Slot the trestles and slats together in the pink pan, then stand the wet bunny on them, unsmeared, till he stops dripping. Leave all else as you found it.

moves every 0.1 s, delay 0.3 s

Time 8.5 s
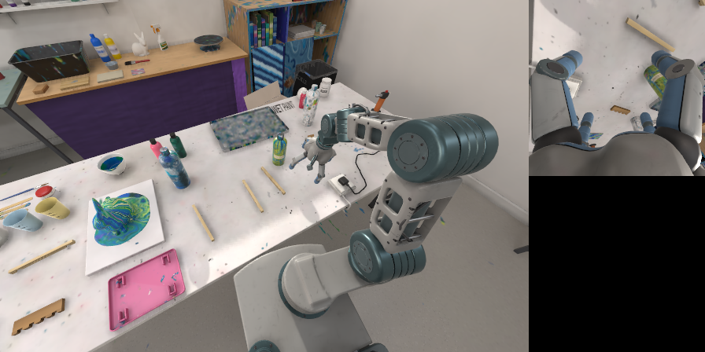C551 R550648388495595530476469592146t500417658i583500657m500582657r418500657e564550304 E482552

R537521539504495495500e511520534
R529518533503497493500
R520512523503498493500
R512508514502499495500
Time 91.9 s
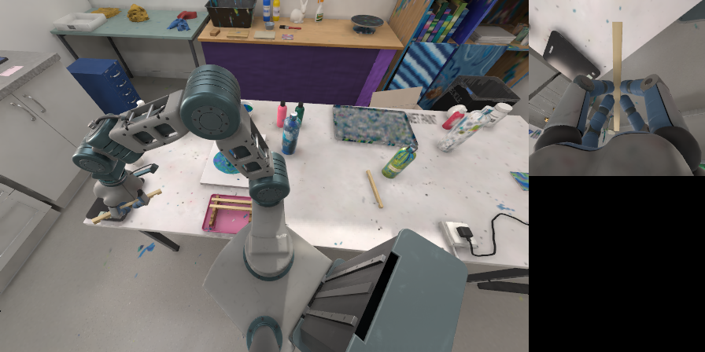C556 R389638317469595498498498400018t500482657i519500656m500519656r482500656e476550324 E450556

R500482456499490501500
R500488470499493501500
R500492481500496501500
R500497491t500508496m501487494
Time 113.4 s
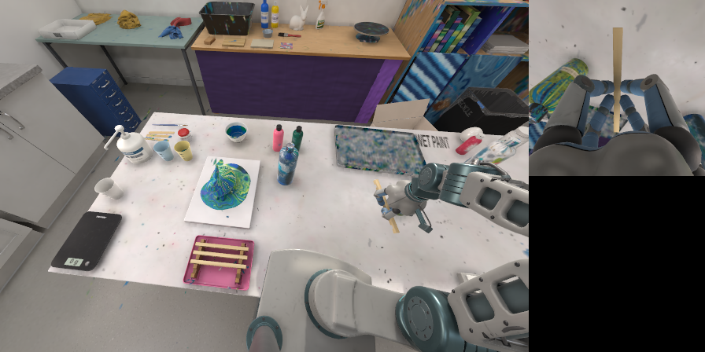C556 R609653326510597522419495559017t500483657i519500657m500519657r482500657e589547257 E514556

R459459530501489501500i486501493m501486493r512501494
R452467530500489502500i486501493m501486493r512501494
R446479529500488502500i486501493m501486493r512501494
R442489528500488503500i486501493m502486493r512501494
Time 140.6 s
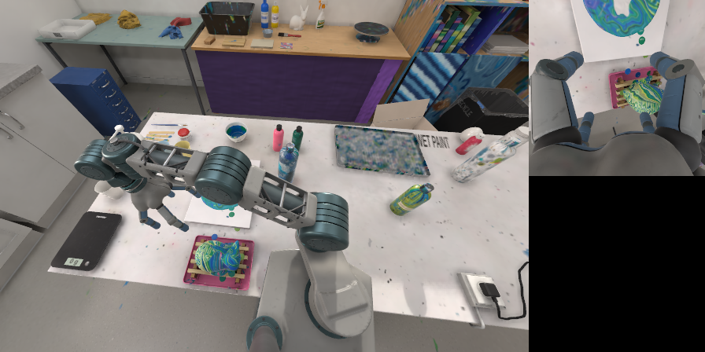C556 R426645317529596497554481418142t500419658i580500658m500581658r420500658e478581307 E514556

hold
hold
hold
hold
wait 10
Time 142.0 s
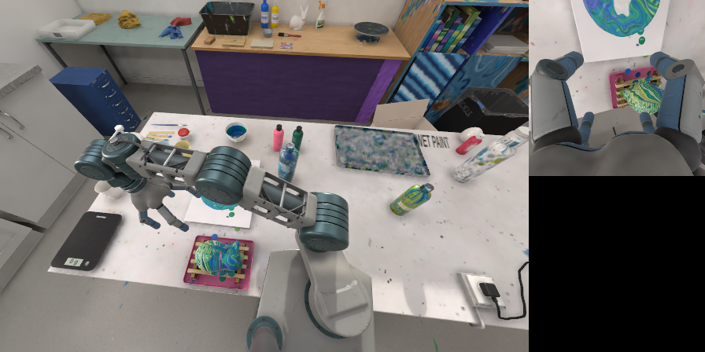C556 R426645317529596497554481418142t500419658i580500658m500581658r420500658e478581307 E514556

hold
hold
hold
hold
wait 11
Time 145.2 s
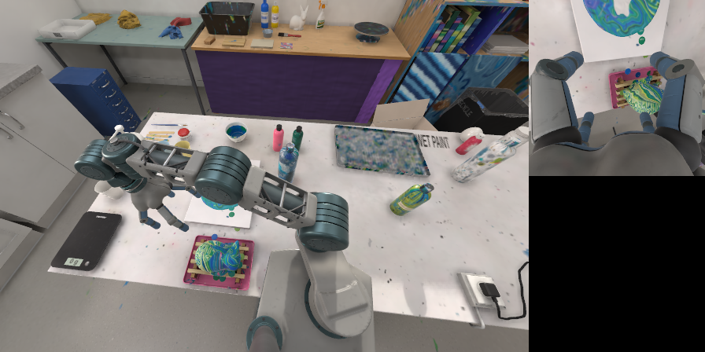C556 R426645317529596497554481418142t500419658i580500658m500581658r420500658e478581307 E514556

hold
hold
hold
hold
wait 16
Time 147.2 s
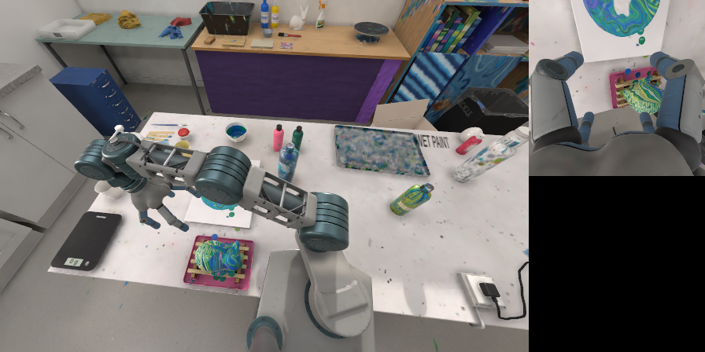C556 R426645317529596497554481418142t500419658i580500658m500581658r420500658e478581307 E514556

hold
hold
hold
hold
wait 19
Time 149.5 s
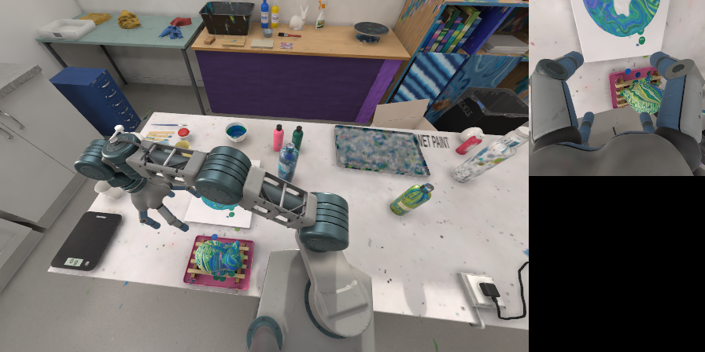C556 R426645317529596497554481418142t500419658i580500658m500581658r420500658e478581307 E514556

hold
hold
hold
hold
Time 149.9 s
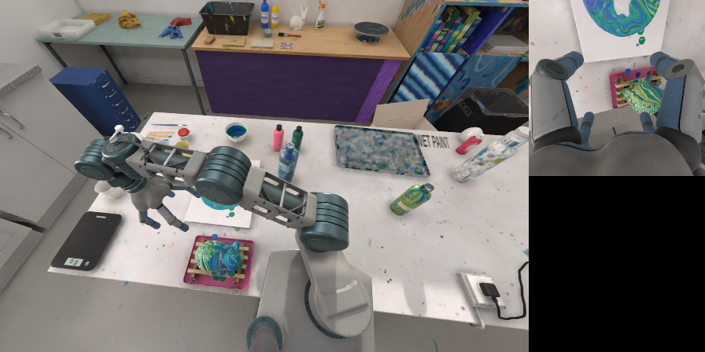C556 R426645317529596497554481418142t500419658i580500658m500581658r420500658e478581307 E514556

hold
hold
hold
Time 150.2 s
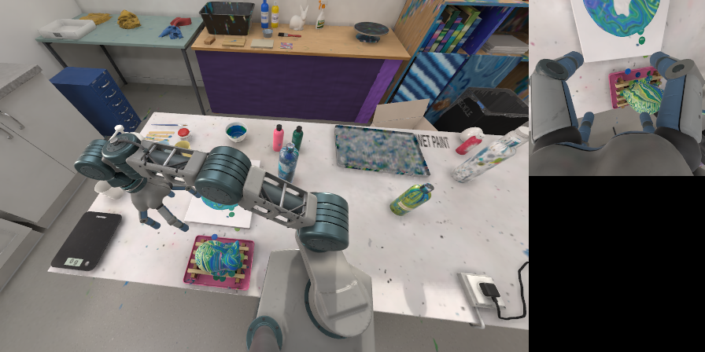C556 R426645317529596497554481418142t500419658i580500658m500581658r420500658e478581307 E514556

hold
hold
hold
hold
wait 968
done
